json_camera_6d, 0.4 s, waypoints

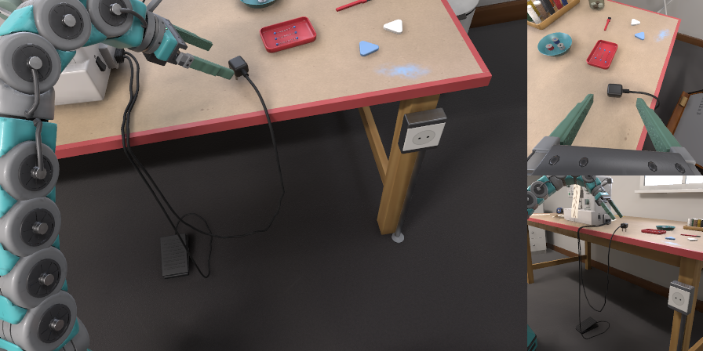R -89 -217 818, 65 8 75, 49 72 -50, 80. Camera 1379, -12 -55 -82
{"arm": {"position": [-0.089, -0.217, 0.818], "rotation": [0.581, -0.693, -0.428, 0.488, 0.717, -0.498], "gripper": 0.080}}

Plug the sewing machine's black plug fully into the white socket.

{"arm": {"position": [-0.064, -0.215, 0.848], "rotation": [0.600, -0.699, -0.390, 0.484, 0.705, -0.518], "gripper": 0.058}}
